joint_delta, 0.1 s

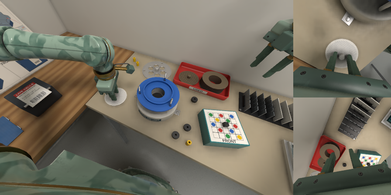R joints 130 42 -107 86 -108 111 63, 585 -257 167, 1 1 -100, -84 -54 -1, 42. L joints 110 59 -102 128 116 -99 25, 431 239 19, 0 1 -100, -97 -25 0, 30. Torso joints 186. Base. Head 17 56. Camera 206 21 406, 54 17 -83, 30 -95 0

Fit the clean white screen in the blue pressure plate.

L499500500499500500499476 B500500500
